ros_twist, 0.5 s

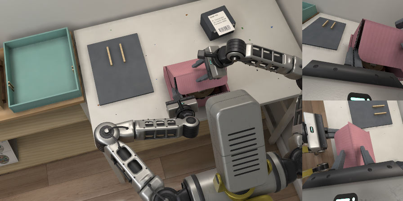R 485 -33 210, 24 51 -83, 97 -5 25, 47. L 476 57 131, 92 -3 -39, -4 -100 0, 2. Base. Camera -169 256 1446, 43 -7 -90, -28 -96 -6

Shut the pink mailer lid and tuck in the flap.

right_twist: {linear: {x: 0.005, y: 0.000, z: -0.009}, angular: {x: 0.00, y: 0.04, z: 0.00}}
right_gripper: {position: 0.047}
left_twist: {linear: {x: 0.000, y: 0.000, z: 0.000}, angular: {x: 0.00, y: 0.00, z: 0.00}}
left_gripper: {position: 0.000}
cmd_vel: {linear: {x: 0.000, y: 0.000}, angular: {z: 0.000}}
